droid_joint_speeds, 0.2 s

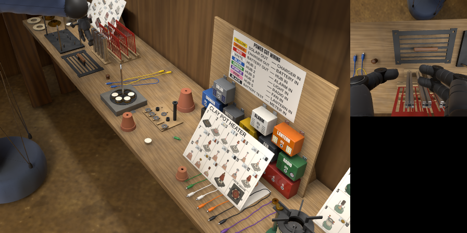R joints 94 51 -103 121 -80 -7 75, 653 -274 179, 7 -1 -100, 10 99 0, 44, tips 0 -34 159, 15 32 160, -15 32 160. Torso joints 880. Base. Camera -227 -2440 1439, 45 63 -63, 82 -57 1

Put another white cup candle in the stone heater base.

[0.86, -0.55, -0.83, 0.08, 0.57, 0.41, 0.00, 0.71, 0.000, 0.000, 0.000, 0.000, 0.000, 0.000, 0.000, 0.000, 0.000, -0.090, 0.000, 0.001, 0.01]
